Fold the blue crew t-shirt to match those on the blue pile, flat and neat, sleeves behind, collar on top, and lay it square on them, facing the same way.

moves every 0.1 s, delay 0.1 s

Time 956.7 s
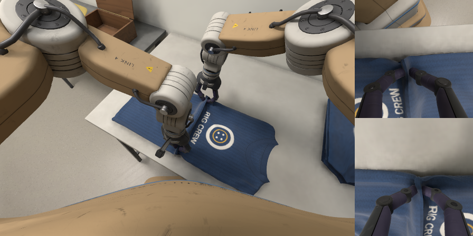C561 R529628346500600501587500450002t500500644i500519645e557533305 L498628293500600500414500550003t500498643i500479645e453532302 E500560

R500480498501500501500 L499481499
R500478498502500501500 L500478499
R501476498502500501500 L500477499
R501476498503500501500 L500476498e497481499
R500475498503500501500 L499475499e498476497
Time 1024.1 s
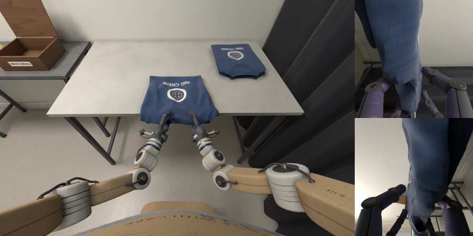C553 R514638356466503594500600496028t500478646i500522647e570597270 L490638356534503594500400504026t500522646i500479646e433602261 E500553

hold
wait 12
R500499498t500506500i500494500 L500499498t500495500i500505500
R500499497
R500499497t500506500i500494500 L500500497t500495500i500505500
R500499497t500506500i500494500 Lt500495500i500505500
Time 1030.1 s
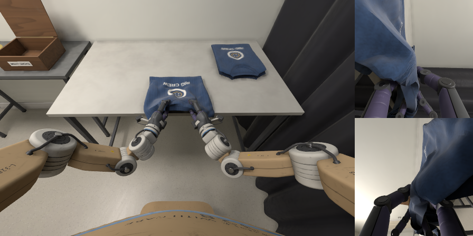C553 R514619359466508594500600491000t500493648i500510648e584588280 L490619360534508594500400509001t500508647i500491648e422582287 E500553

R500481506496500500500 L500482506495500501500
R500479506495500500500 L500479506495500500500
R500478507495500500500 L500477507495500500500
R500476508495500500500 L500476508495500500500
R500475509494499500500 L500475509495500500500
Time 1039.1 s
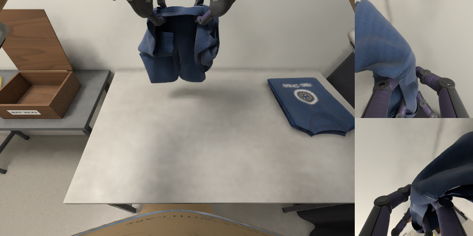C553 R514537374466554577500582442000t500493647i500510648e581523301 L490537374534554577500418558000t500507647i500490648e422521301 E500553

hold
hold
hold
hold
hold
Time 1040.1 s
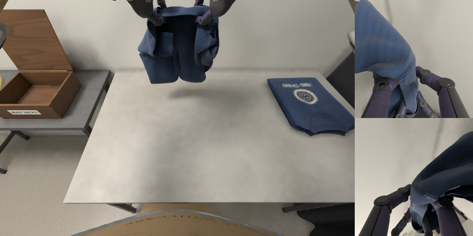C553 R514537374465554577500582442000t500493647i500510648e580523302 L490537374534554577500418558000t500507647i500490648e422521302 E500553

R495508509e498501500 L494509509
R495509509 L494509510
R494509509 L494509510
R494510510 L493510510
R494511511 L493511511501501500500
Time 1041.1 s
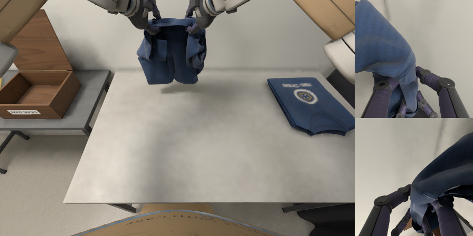C553 R509548386466554577500582443000t500493647i500510648e575527303 L484548386535554577500418557000t500507647i500490648e418529302 E500553

R495520514 L494520514
R495521513 L494521514
R495522512 L494522512
R495522508 L495522508
R497523497 L497522497
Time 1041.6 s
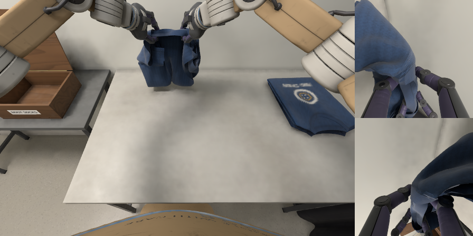C553 R505561395466554577500582442000t500493647i500510648e569532303 L480561395535554577500418557000t500507647i500490648e418535302 E500553

R500522486 L499523485
R501524479e515524499 L501523479
R501524478e513524498 L501524479
R500523479 L500523479
R501523478 L500523478
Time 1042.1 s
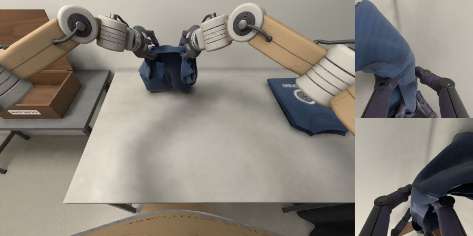C553 R504572390466554577500582443000t500493647i500510648e574543303 L480572391535553577500418557000t500507647i500490648e412544301 E500553

R500521477 L500520477
R500521476 L500520476
R501520477500500500500 L500520476
R501520477 L501520477
R501520477501500500500 L501520477501500500500
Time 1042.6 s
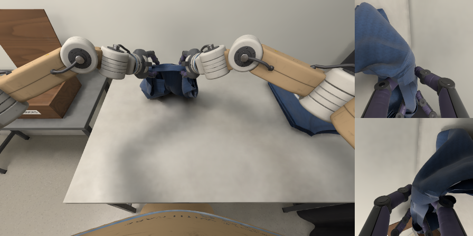C553 R504586378466554577500582443000t500493647i500510648e581552301 L479586378535553577500418557000t500507647i500490648e405553297 E500553

R500520476 L500520477
R500520477 L500520477
R500519477 L500519477
R500520477 L500519477
R500519477 L500519477
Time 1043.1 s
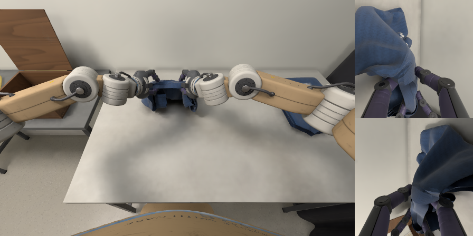C553 R504597366467553578500583444000t500493647i500510648e585559298 L479597366535553578500417556000t500507647i500490648e400561292 E500553

R501517480501500500500 L500517479501500500500
R501516481 L501516481
R500515482 L500515482501500500500
R500513483 L500514483
R500512483501500500500 L500513483501501500500
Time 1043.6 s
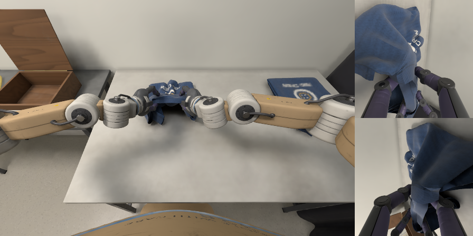C553 R504607356467552578500583444000t500493647i500510648e588564295 L479607356534552578500417556000t500507647i500490648e396567288 E500553

R501513484 L500512484
R501513484501500500500 L500512484501500500500
R501512485 L501512484
R500511485 L501511485501500500500
R500511486501500500500 L501511486
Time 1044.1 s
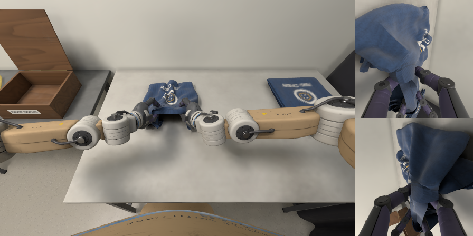C553 R504614349467551579500584445000t500493647i500510648e588564295 L479614349535551578500416555000t500507647i500490648e395570285 E500553

R500510486 L500510486501500500500
R500510487 L500510486
R500510487 L500510487501500500500
R500509488501500500500 L500509488
R501508488 L501508488501500500500
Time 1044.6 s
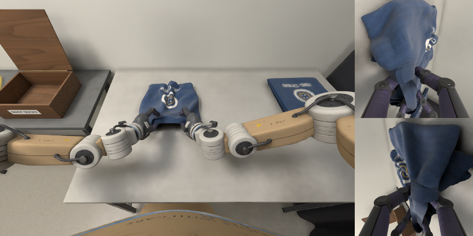C553 R504620341467551579500584446000t500493647i500510648e585563297 L479620342535551579500416554000t500507647i500490648e395573283 E500553

R500507489 L501507489
R500504493 L501504493501499500500
hold
hold
hold
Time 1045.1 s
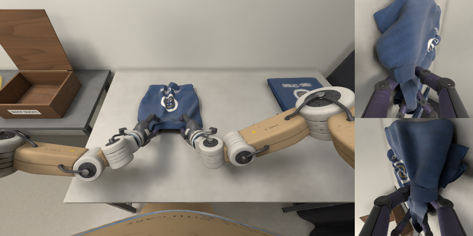C553 R504624338467550580500585447000t500493647i500510648e581561298 L479624338535550580500415553000t500507647i500490648e397576282 E500553

hold
hold
R501499499
L501499499
hold
R501499498
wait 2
R501499499
R502499498t500530480i500456469
R503498497t500515490i500474485
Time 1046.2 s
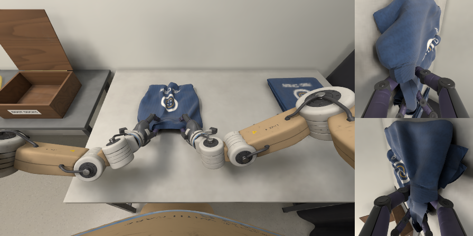C553 R504624338467550580500585447000t500493647i500510648e581561298 L479624338534550580500415553000t500507647i500490648e397576282 E500553

R505498496t500496497i500498496
R506498495t500489499i500508499
R508498494t500489500i500510500e504498500
R510498494t500491500i500511500e503496501
R511498493t500498500i500504500e502493502
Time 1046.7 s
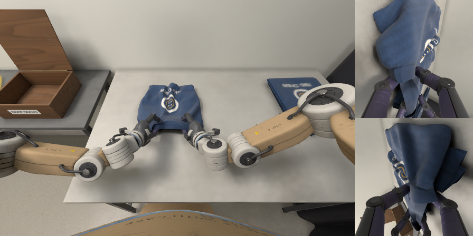C553 R507623336467550580500585447016t500483646i500515647e582560299 L479624338534550580500415553000t500507647i500490648e397576282 E500553

R511498493e502495501
R511499493i500499500e503498500
R510499494t500501500e503499500
R507499495i500499500e502500500
R504499497e502502499
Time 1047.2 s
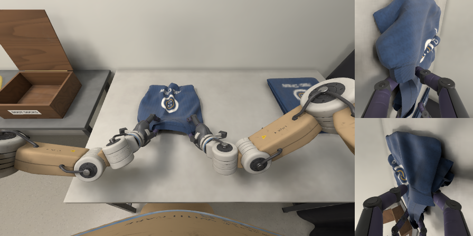C553 R512623334466550580500585447022t500481646i500519646e583557300 L479624338534550580500415553000t500507647i500490648e397577282 E500553

hold
hold
hold
R498499494
R497500489e489504501
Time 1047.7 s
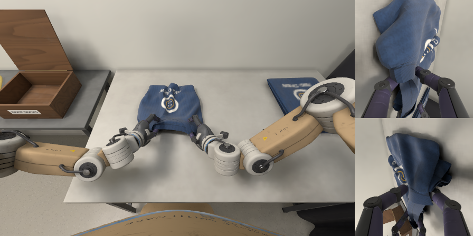C553 R513623333467550580500585447021t500481646i500518646e583557300 L479624338534550580500415553000t500507647i500490648e397576282 E500553

R496501488e487507500
R497502488e487508499
Re492505499
R500499496
hold
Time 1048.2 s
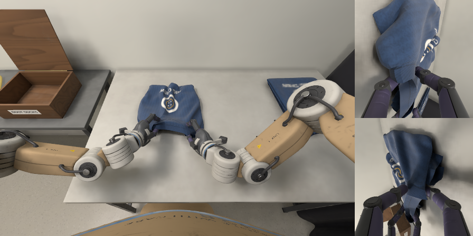C553 R511624329467550580500585447021t500481646i500518646e576558300 L479624338534550580500415553000t500507647i500490648e398576282 E500553

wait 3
Rt500505500i500495500
R501500497
Rt500505500i500495500e502505498
R500500497t500505500i500495500
Rt500504500i500495500
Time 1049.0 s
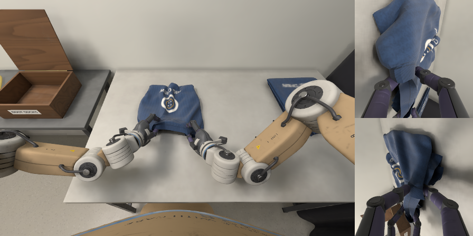C553 R511624329467550580500585447011t500486646i500514647e576559300 L479624338534550580500415553000t500507647i500490648e397576282 E500553

R501499498t500505500i500495500
Rt500505500i500495500
Rt500505500i500494500
Rt500506499i500493499
Rt500507499i500492499
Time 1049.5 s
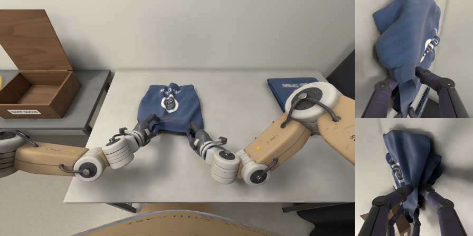C553 R511625329467550580500585447002t500491647i500510648e576559300 L479624338534550580500415553000t500507647i500490648e397576282 E500553

Rt500511495i500485493
Rt500523487i500468481
Rt500533478i500455466
Rt500535477i500454464
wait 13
L500498497
L498499492t500472482i500541471
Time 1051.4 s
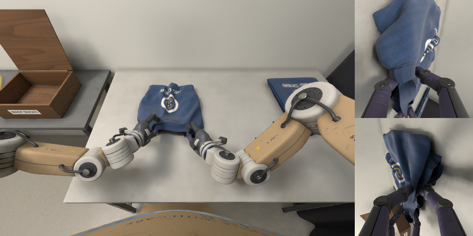C553 R511625329467550580500585447000t500493647i500509648e576559300 L479624338534550580500415553000t500507647i500490648e397576282 E500553

L497499486t500490492i500520487
L496499482t500511498i500494497
L494499479t500516500i500486499
L492497476t500517501i500483500
L491495473t500510501
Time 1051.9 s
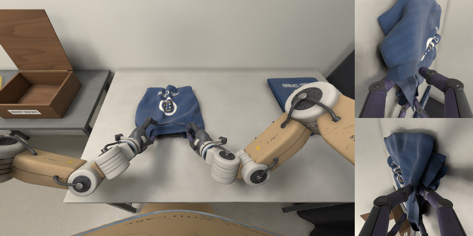C553 R511625329467550580500585447000t500493647i500509648e576559300 L477624330535550579500415553021t500520646i500483646e397578280 E500553

L492494475t500502500i500496500
L493495480e498515482
L496497488
hold
hold
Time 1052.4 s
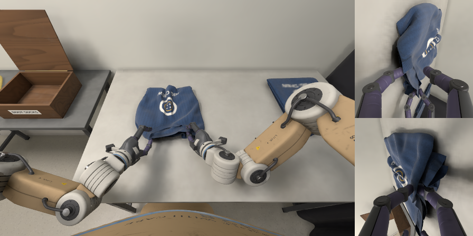C553 R511625329467550580500585447000t500493647i500509648e576560300 L473622321535550579500415553033t500525646i500475646e396585273 E500553

hold
hold
hold
hold
R502493499 L498497497499501499500t500509500i500491500
R503487501499501500500 L495495496498503499500
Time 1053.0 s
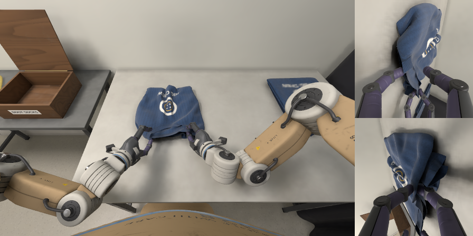C553 R511625329467550580500585447000t500493647i500509648e576560300 L473622321535550580500415553033t500525646i500475646e396586273 E500553

R504483502499502499500 L492495496498503498500
R505483502499502499500 L492495495497503498500t500502500
R505481502499501499500 L491494495497504498500
R505481502498501499500 L491494495497504497500
R505480503498502499500 L491494494497504497500
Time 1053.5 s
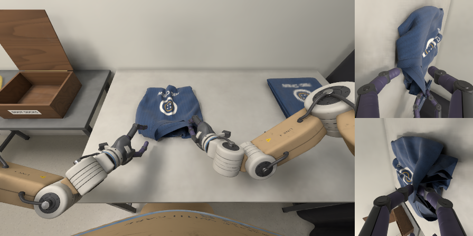C553 R513616331470553579500583445000t500493647i500509648e585559299 L469620319541552575500418557050t500534646i500467646e387577273 E500553

R506478504 L491494494496504497500
R505476506499501500500 L491493495495504498500
R505474509499502500500 L492491497493504498500
R508473514500502499500 L495489499491502499500
R508470519500502499500 L498487503490501500500
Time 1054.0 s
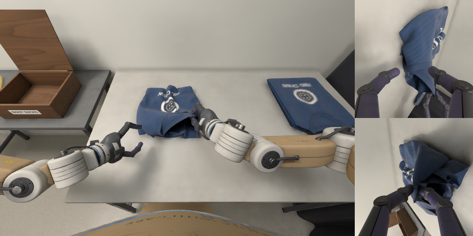C553 R516605334473556578500581442000t500493647i500509648e597577284 L464617318547556568500423564050t500534646i500467646e376562273 E500553

R509470522 L499486505489501500500e499455516
R509470523500502500500 L498485506488500500500e503456516
R508469522500503500500 L497486505487500501500
R507469522499503499500 L497486506487500501500
R507468522 L497485507487500501500
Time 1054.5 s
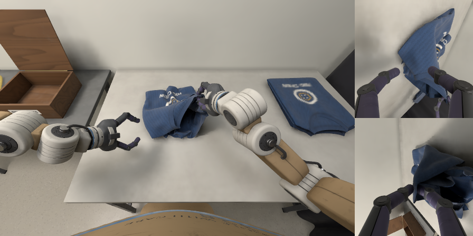C553 R520590346477559578500580440000t500493647i500509648e580597270 L463611320548568555500437578051t500534646i500467646e375541280 E500553

R507468520500502499500 L499485507488500501500
R507469520500502499500 L502486506488500502500
R507472522500502499500e475486517 L506488504488500503500
R506475524e474485515 L511491504489499505500
R504477525500501500500e478483515 L515493503489498506500
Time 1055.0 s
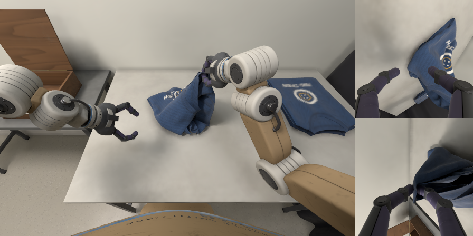C553 R523577356480560577500579439000t500493647i500509648e566592277 L463605323547578541500454589051t500534646i500467646e381526284 E500553

R504478525e482481516 L517494502490498506500
R504479523501501499500e487480516 L517496501490499506500
R504479522501502499500e491479517 L516496501490499505500
R504480521 L515496502491499505500
R504481521 L515496502492499505500
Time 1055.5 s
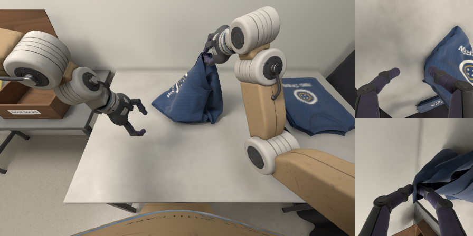C553 R525565371482561577500579438000t500493647i500509648e556582285 L471603324536590524502473596051t500534646i500467646e397516293 E500553

R504482519 L514496501492499505500
R503483518 L513497501493499504500
R503483517501501499500 L512497501493499504500
R503485515 L511497501493499504500
R503486513 L510497500494499503500
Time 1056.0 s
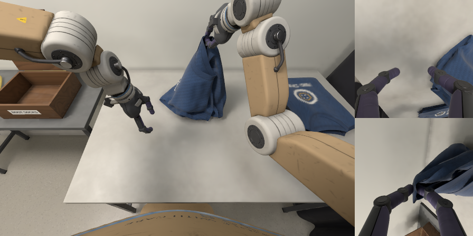C553 R527557382483561578500579438000t500493647i500509648e554571292 L477602325528595512501487599051t500534646i500467646e410513297 E500553

R501491507 L506498499497499502500
hold
hold
hold
hold
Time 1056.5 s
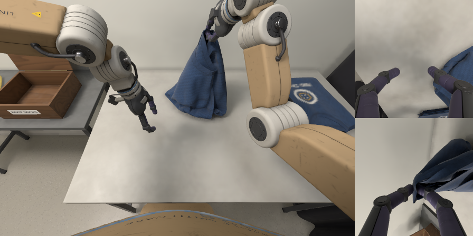C553 R527555385483561578500579439000t500493647i500509648e554567295 L479602325526596508501491600051t500534646i500467646e415513298 E500553

hold
hold
hold
hold
hold
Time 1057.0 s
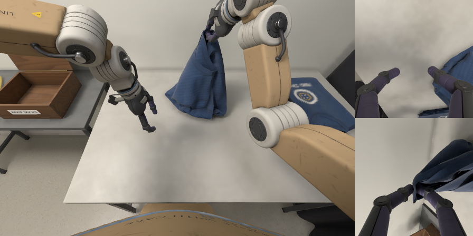C553 R527555385483560578500579439000t500493647i500509648e555567295 L479602325526596508501491600051t500534646i500467646e415513298 E500553

hold
hold
hold
hold
hold
hold
